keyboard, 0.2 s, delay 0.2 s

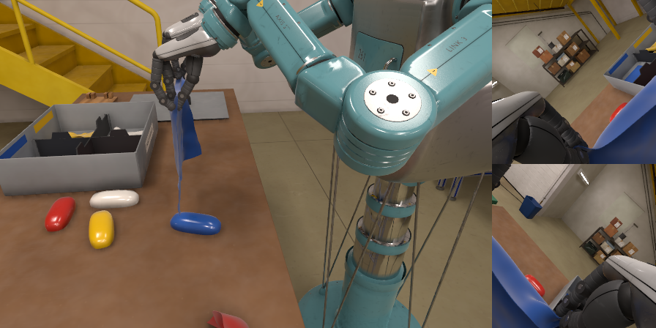R -156 192 791, -20 98 -6, -94 -21 -27, 0, tips 13 40 125, 25 46 124, 3 52 127. L -128 194 588, -20 98 0, 98 20 0, 0, tips 13 -39 125, 20 -50 125, 4 -49 125. Base. Camera 510, 0 48 88, 100 0 0

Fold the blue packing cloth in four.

B -10 -55 -0.2
